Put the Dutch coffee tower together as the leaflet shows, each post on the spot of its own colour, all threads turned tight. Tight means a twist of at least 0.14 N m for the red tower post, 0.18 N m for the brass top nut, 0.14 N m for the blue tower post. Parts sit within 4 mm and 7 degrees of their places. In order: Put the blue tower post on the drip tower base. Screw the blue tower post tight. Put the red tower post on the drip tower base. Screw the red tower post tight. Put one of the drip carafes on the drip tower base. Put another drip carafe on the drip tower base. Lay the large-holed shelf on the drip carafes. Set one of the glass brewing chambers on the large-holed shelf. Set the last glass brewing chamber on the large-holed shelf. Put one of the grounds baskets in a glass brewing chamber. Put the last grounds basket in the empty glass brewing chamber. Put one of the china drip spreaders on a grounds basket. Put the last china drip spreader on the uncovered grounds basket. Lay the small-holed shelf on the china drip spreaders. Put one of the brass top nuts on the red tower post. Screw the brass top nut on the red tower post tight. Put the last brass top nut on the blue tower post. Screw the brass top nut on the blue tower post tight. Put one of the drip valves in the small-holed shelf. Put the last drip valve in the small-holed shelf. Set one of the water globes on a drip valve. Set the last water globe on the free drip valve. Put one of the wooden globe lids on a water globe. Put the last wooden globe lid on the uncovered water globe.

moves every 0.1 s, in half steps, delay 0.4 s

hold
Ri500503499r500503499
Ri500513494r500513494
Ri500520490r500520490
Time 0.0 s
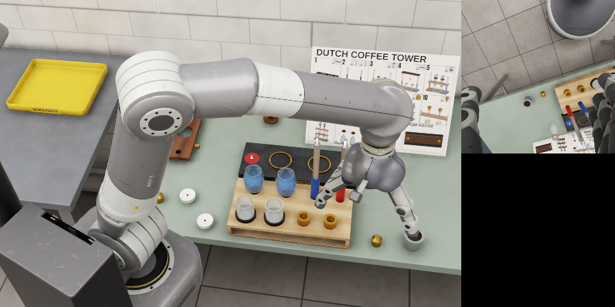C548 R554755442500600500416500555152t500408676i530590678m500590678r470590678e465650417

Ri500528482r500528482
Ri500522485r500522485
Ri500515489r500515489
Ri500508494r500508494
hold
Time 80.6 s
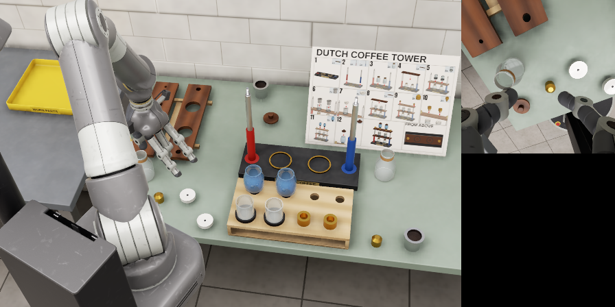C548 R426823554500600501579500439056t500459676i530624657m500539678r470619662e420675495

hold
Rr500506495
hold
hold
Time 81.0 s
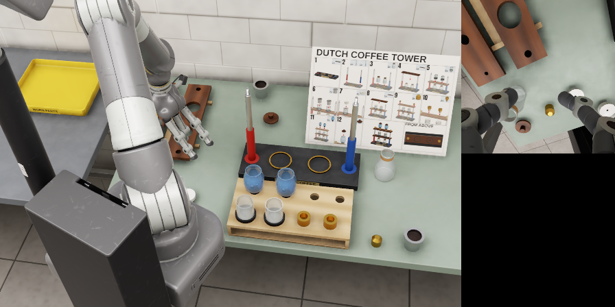C548 R436824569500600500579500439056t500459676i530624657m500539678r470616664e429675510

Rr500505496
Rr500505496
Rr500505496
Rr500505496
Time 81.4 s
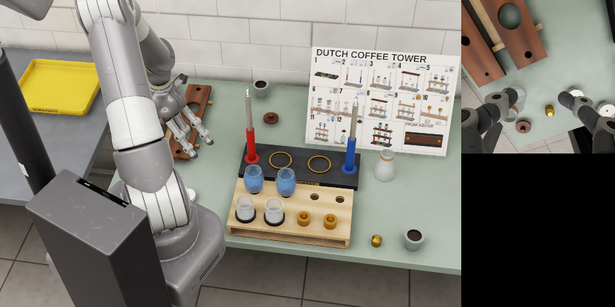C548 R436823569500600500579500439056t500459676i530624657m500539678r470617664e429675510

hold
R498498499
R496488499r500502498
R487480497500498500500
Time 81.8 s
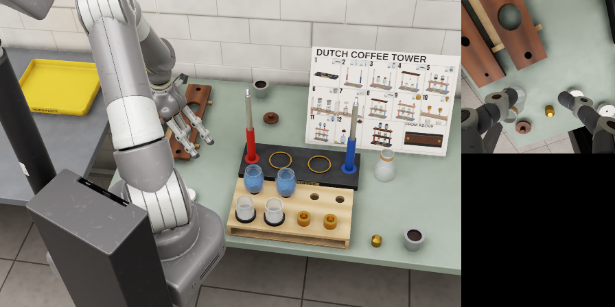C548 R436823569500600500579500439056t500459676i530624657m500538678r470621660e429675510

R462482489500496500500
R436492480500494500500
R414500475500492500500
R410504474500492500500
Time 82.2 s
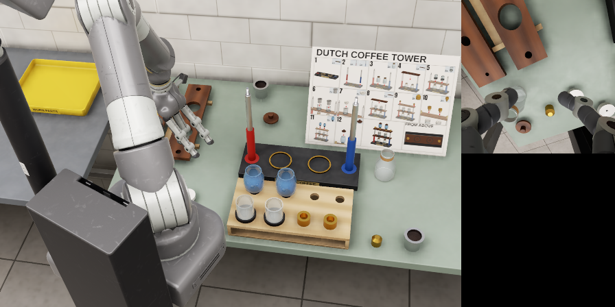C548 R436822569500600500579500439056t500459676i530624657m500539678r470623659e429675509

R433510481500494500500
R461518488500496500500
R484530494
R497538497
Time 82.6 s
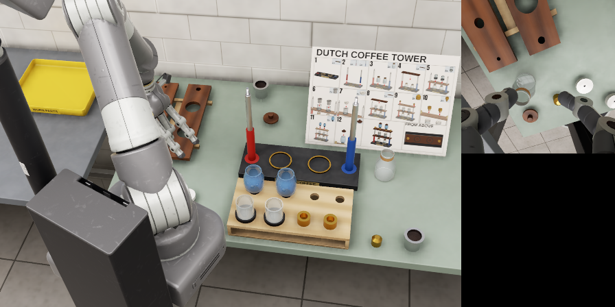C548 R423820565500600500582500442056t500459676i530624657m500538678r470623659e423673505

R502526501
hold
hold
hold
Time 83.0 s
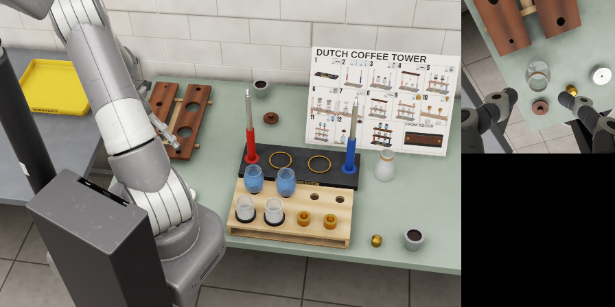C548 R413824562500600500583500445056t500459676i530624657m500538678r470623659e417675504

R500520497t500504500m500496500r500502498
R498542496t500505500m500495500
R498552496
R498546499t500505500m500495500
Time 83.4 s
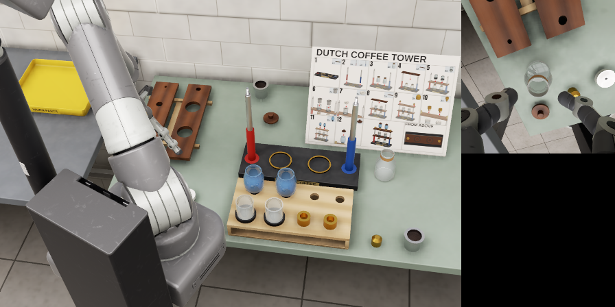C548 R413828562500600500583500445056t500459676i530624657m500538678r470623659e417677506

R500526500t500505500m500495500
R502508501500498500500t500505500m500495500
Rt500505500m500495500
Rt500505500m500495500
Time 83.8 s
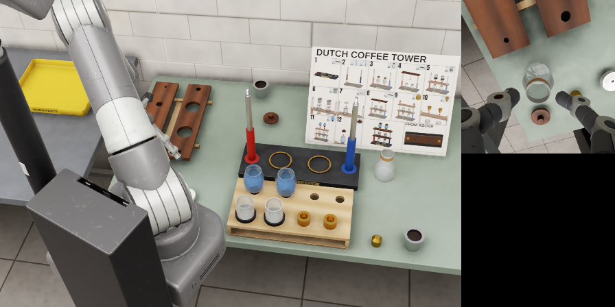C548 R412835562500600500583500445048t500463676i530624657m500535678r470622659e416682510

R498498499500502500500t500505500m500495500
Rt500505500m500495500
Rt500501500m500499500
Rt500503499i500498502m500493498r500501499
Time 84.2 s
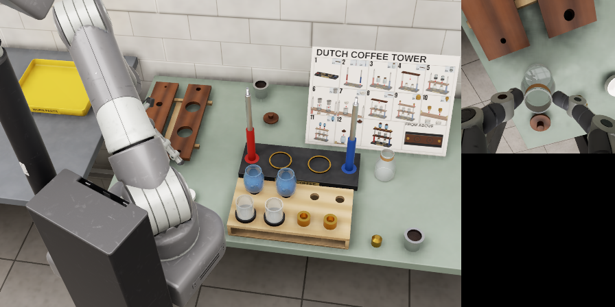C548 R412839562500600500584500446038t500468676i530624657m500529678r470622659e415684512

R503498500t500507498i500493506m500488496r500497502
R501482498t500509497m500485495r500493506
R503466500i500492506r500492506
R514460499t500510497i500492506m500485495r500494504
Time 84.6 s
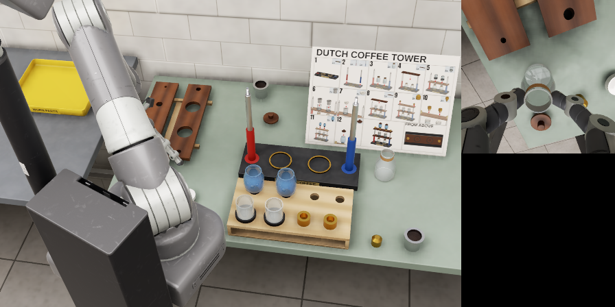C548 R412839562500600500584500445032t500471676i530624657m500527678r470622659e415684512

R533462498500498500500i500492506r500495503
R565460497500496500500i500492505r500493504
R594460493500494500500i500492505r500492505
R611460491500492500500i500492505r500492505
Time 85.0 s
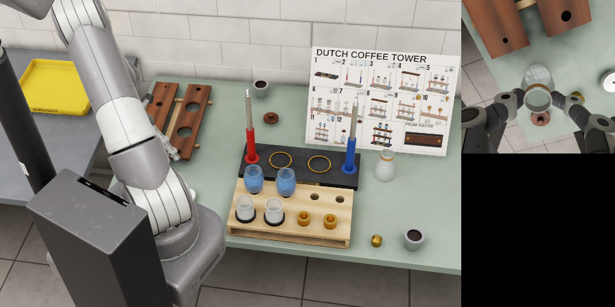C548 R413834562500600500584500445030t500472676i530617663m500525678r470613667e416681510

R616460492500492500500i500492505r500492504
R616458492497494500500i500492505r500495502
R617458491497494500500
R619460495500494500500i500496502r500496502
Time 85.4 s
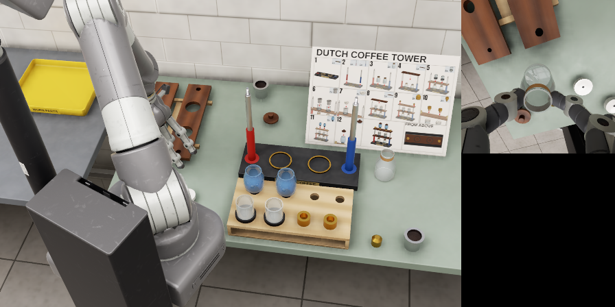C548 R429825561500600501586500448030t500472676i530607670m500525678r470605671e424674507

R619462492500496500500
R618464489498496499500e562484481
R620470488498496499500
R621482483i500498500r500499500
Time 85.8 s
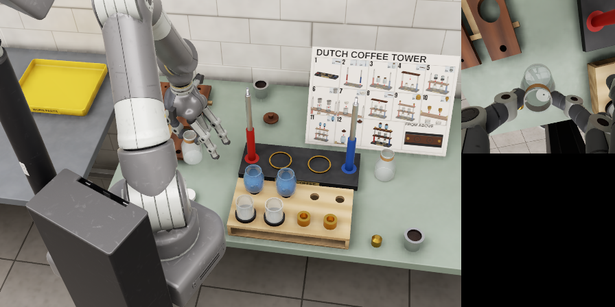C548 R455816559499600500588501453030t500472676i530599675m500525678r470599674e440667503

R620494480
R620508480501504498500
R618518486501510498500
R601526498498516499500
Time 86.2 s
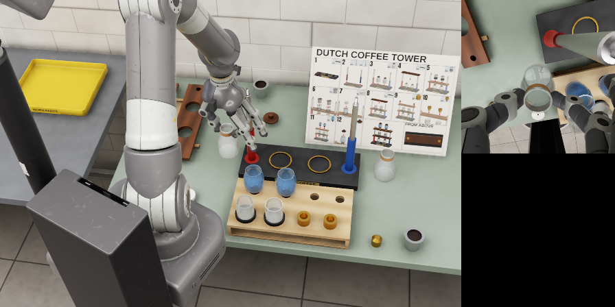C548 R481809556499600500590500456030t500472676i530597676m500525678r470595676e454664499

R577530517498520499500
R546532541501522498500
R520532558501522498500
R501532555501518498500
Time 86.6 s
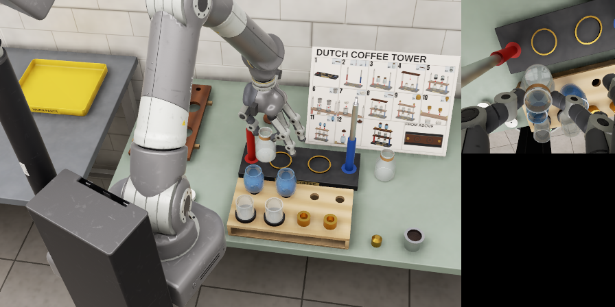C548 R507811552500600500587500451030t500472676i530595676m500525678r470595676e467666500

R492534540501512498500
R493536520
R498534506
R500520500
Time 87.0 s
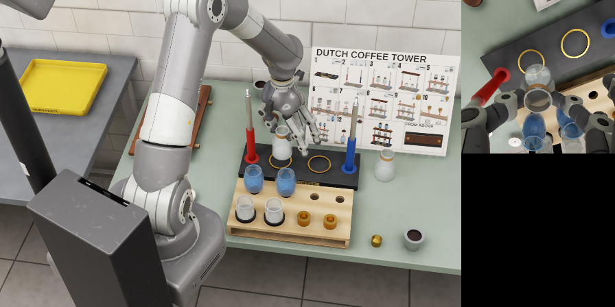C548 R516819562499600500578500438030t500472676i530595676m500525678r470595676e473676510

hold
R500498500
hold
hold
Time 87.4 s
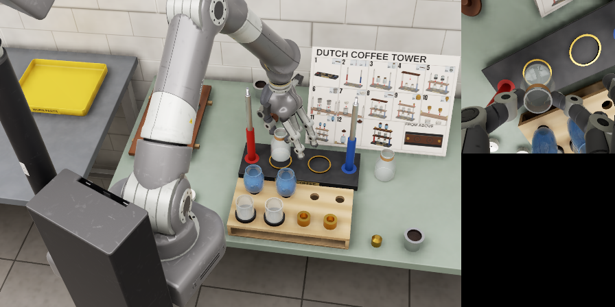C548 R515826566500600500576500435030t500472676i530595676m500525678r470595676e473683516

hold
R499512502
R499524502
R499524502
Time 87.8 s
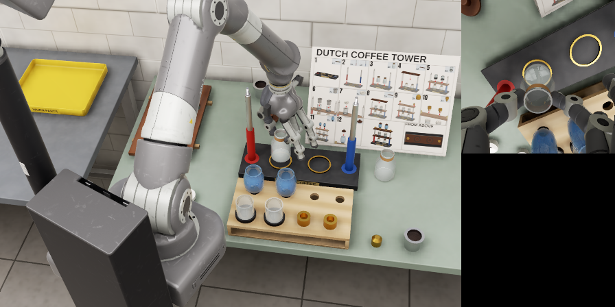C548 R515826566500600500576500435030t500472676i530595676m500525678r470595676e473683516

R500516500
R501512498
R501512498
hold
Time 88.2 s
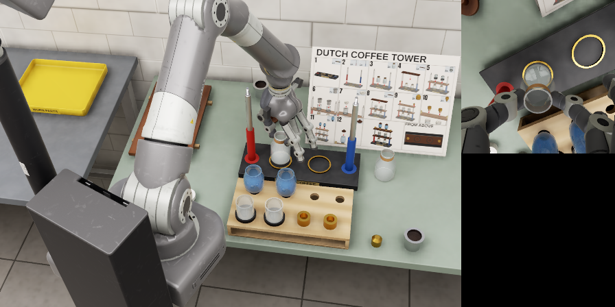C548 R515830566500600500576500435030t500472676i530595676m500525678r470595676e474685517

hold
hold
R500502500t500507498m500489497
Rt500503499m500496499
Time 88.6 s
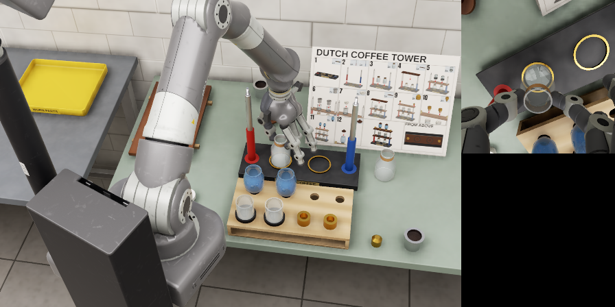C548 R515833566500600500576500435029t500472676i530595676m500525678r470595676e474687518

R500500500t500499500m500501500
R500496500500502500500t500498500m500502500
R500482500t500496500m500503500
R501464498500500500500t500495500m500504500
R504452498500500500500t500488500i500514493m500511500r500514493
R512452495500504500500t500491500i500517491r500520489
R542454483500514500500i500521488r500522486
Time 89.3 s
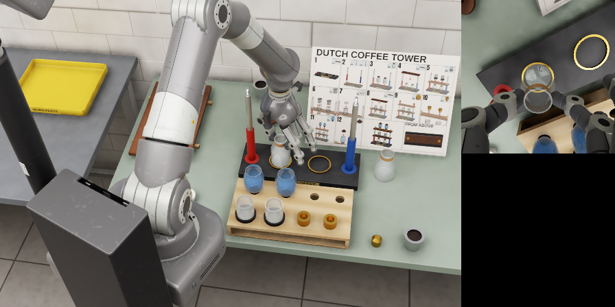C548 R515832566500600500576500435033t500470676i530595676m500527678r470595676e474687518

R573458472500524500500i500517488r500516489
R595456464501530498500i500513490r500512491
R606456460501534498500r500507494
R610456461500534500500r500503497
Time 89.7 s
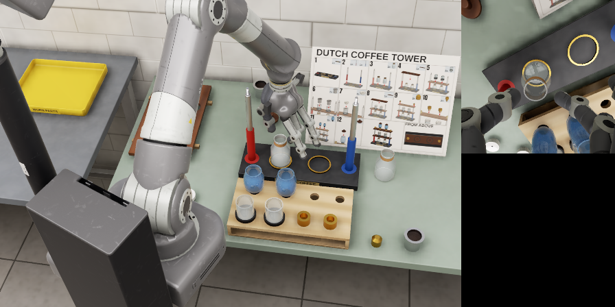C548 R517823566500600500575500433050t500462676i530605671m500535678r470605671e472681514

R613458467500532500500i500504496r500502498
R612468487499524502500r500503497
R610478508497514503500i500503497
R610494521497504503500i500503497r500505496
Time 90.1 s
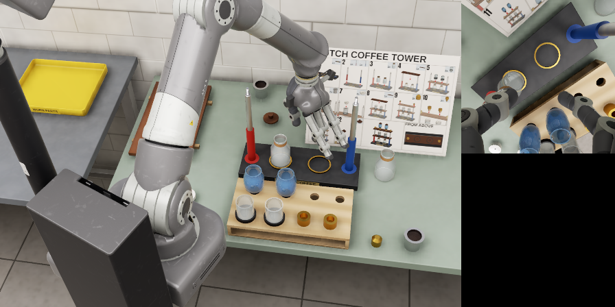C548 R536813558501600501558500419055t500459676i530621661m500538678r470623659e478679510

R607510521497494503500
R604534506500486503500
R599554491503482500500i500503497r500501499
R579570483503482497500
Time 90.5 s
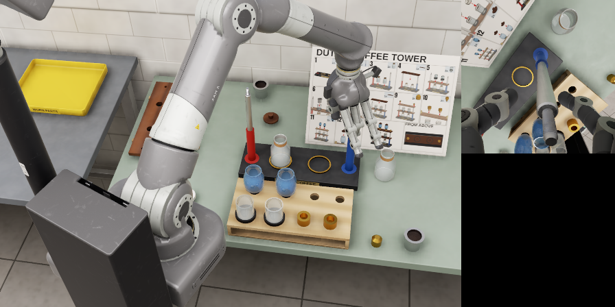C548 R560806555500600500542500409056t500459676i530621660m500538678r470621661e490685510

R552574484504484495500
R525566492504490495500i500503497
R508550496
R500528500i500503497
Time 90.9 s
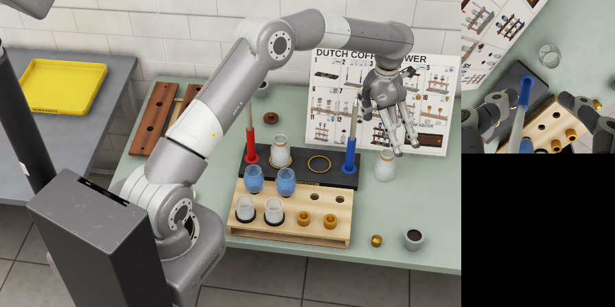C548 R583812556497600498550500413056t500459676i530620661m500538678r470625656e508704510

Ri500503497
Ri500503497
Ri500503497
R500502500t500503500i500508493m500497500
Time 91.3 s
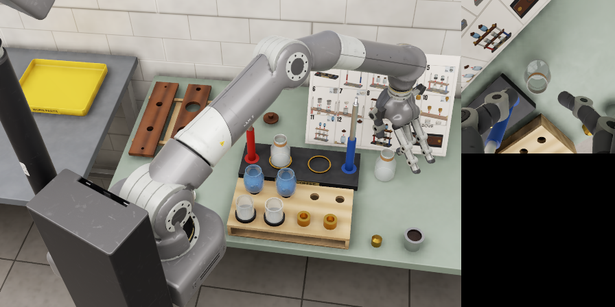C548 R591826554499600499556500417056t500459676i530619662m500538678r470625657e514715510

R500518500t500505500m500495500
R497538500
R497550500t500505500m500495500
R497548500t500505500m500495500
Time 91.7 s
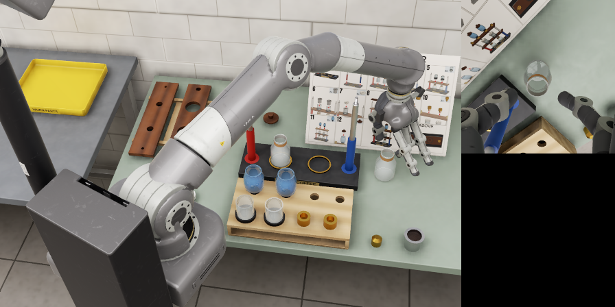C548 R591828554500600500556500417056t500459676i530616664m500538678r470625657e514715510

R500530500t500505500m500495500
R500510500501498498500t500505500m500495500
Rt500505500m500495500
R500498500500500500500t500505500m500495500
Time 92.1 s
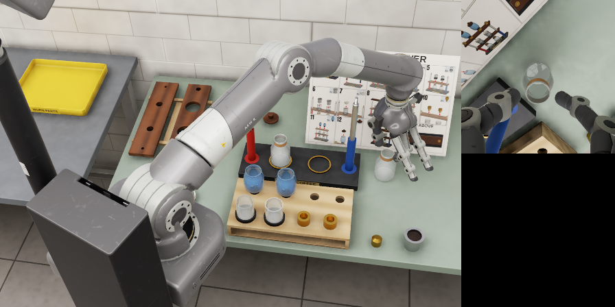C548 R590835554499600500556500417047t500464676i530622660m500534678r470625657e515719510

R500500500t500505500m500495500
Rt500502499i500502498m500496498r500499501
Rt500505498i500499501m500490497r500495504
Rt500509497i500495504m500485495r500493506
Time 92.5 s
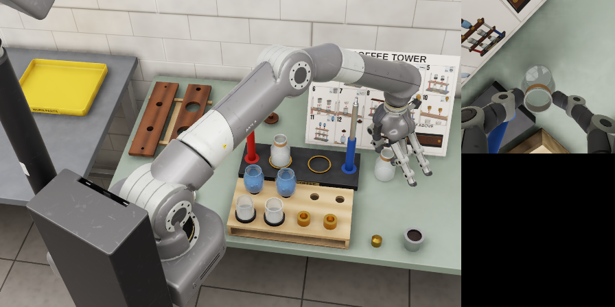C548 R590839554500600500557500418036t500469676i530622659m500528678r470625657e516721511

R500498500i500492507r500493506
R500484500t500510497i500491507r500492506
R498466499i500492506r500492506
R496456489i500492505r500492506
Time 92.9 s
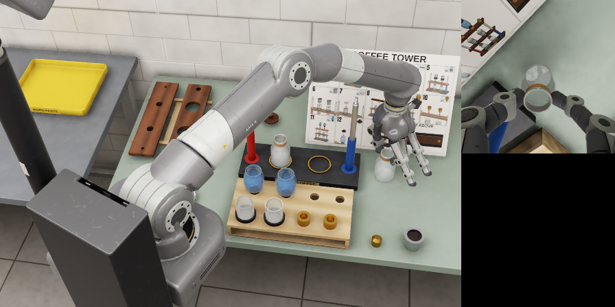C548 R590839554500600500557500417032t500471676i530621660m500526678r470622659e516722511

R492456472500498500500m500486496r500492505
R484452445500492500500i500495503r500492505
R473448420500488500500i500494504
R459446421499488502500i500493504r500493504e476402460
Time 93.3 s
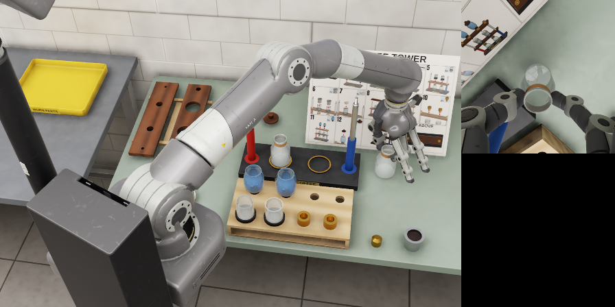C548 R590834553500600500557500418031t500471675i530611668m500526678r470613666e515719510

R446448437499488502500i500496502
R430452468499490502500
R416452495i500498500m500485495r500497501
R406454526497502500500
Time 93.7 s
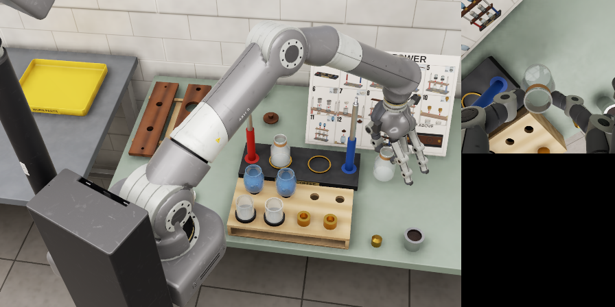C548 R586823540501600501562500421031t500471675i530604672m500526678r470605672e511702506

R403462552497508500500i500496502r500497501
R403478570499514502500i500495502r500496502
R409496575499520502500
R428518571499522502500
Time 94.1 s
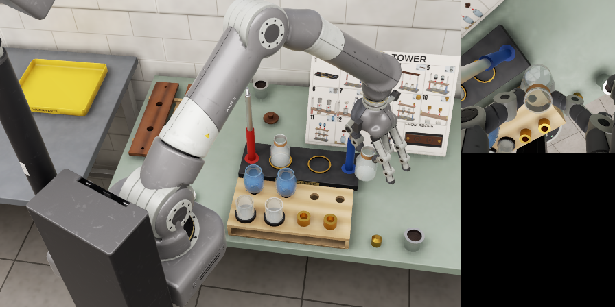C548 R569812535501600501566500425031t500471675i530600674m500526678r470599675e502684500

R450536563499522502500
R473554551500518500500
R489568538502512501500
R498562522502508501500
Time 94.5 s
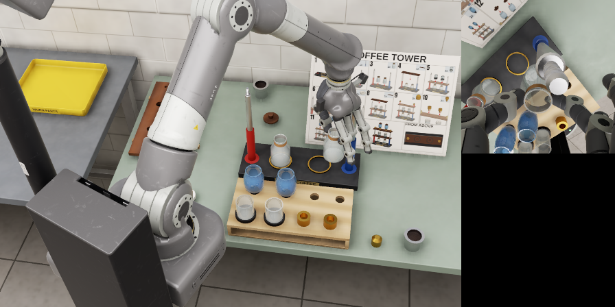C548 R549809550501600500556500417031t500471675i530595676m500526678r470595676e487678505

R502546507
R502524501
hold
hold
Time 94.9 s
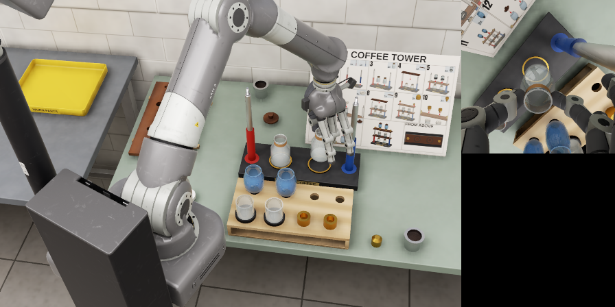C548 R544822560500600499545500411031t500471675i530594676m500526678r470595677e484686514

R497512500
R496524499
R497524500
R500516500
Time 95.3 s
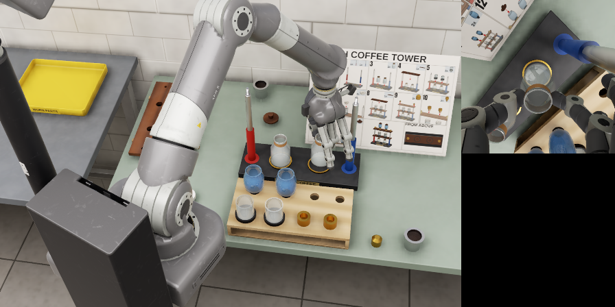C548 R544826560500600500545500411031t500471675i530594676m500526678r470595677e486691516

R500512500
R500512500
hold
hold
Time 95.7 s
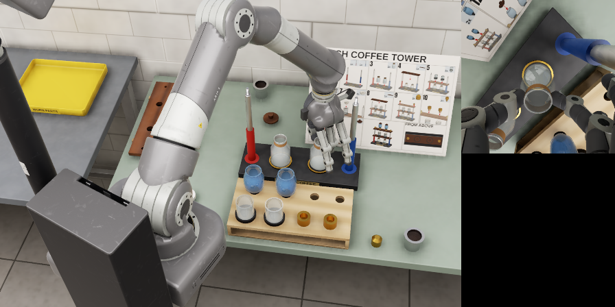C548 R543831560500600500545500411031t500471675i530594676m500526678r470595677e486693518

hold
Rt500507498m500489497
R500500500500498500500t500502499m500496499
R500500500500500500500t500499500m500501500
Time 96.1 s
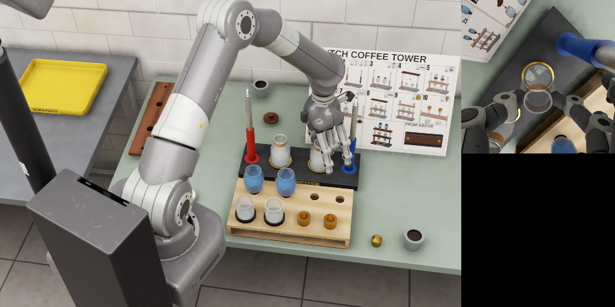C548 R543833560500600500545500411031t500471675i530594676m500526678r470595677e487694518

R500498500t500498500m500502500
R500482500t500497500m500503500
R500464500t500496500m500504500
R497452500500498500500t500487500i500514493m500513500r500515492
R489450504t500480500i500517491m500520500r500522487
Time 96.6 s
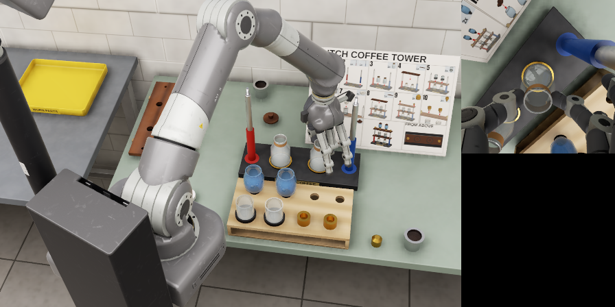C548 R543833560500600500545500411034t500470675i530594676m500527678r470595677e487694518

R470460517500492500500t500476500i500523486m500524500r500522486
R449472527500486500500i500518488m500518500r500515490
R427474541498480499500i500513490r500510492
R412472549498478499500i500508494r500507494
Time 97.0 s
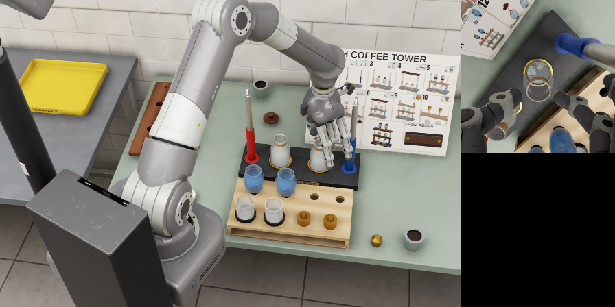C548 R543825560500600500545500411049t500463676i530600674m500535678r470601674e485690516

R420476546497480500500
R441488534499484502500
R466504519500490500500i500504496
R484514507500496500500r500501499
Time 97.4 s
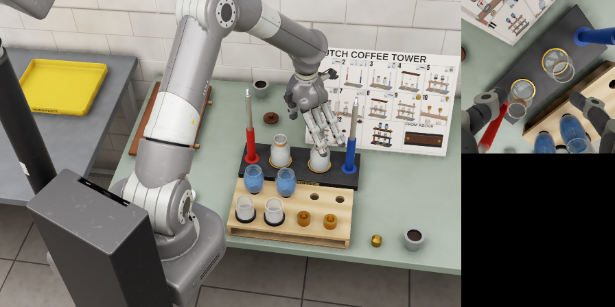C548 R530818568501600500556500417089t500443676i530622660m500556678r470621660e477685516

R493512502
Ri500504496
Ri500503497
hold
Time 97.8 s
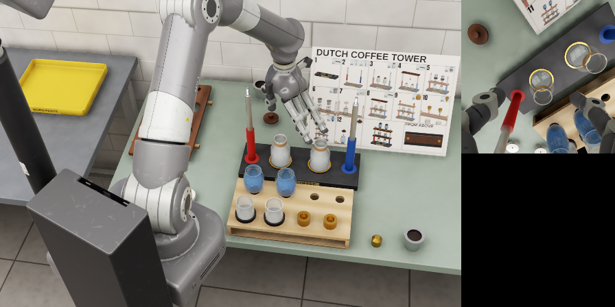C548 R519816574501600499564499423091t500442676i530622659m500556678r470624657e469683517

Rt500499500i500505496
Rt500494502i500501499m500505501r500495504
Rt500485504i500489508m500512502r500485512
Rt500476503i500475516m500525501r500474518
Rt500472499i500471517m500525500r500471517
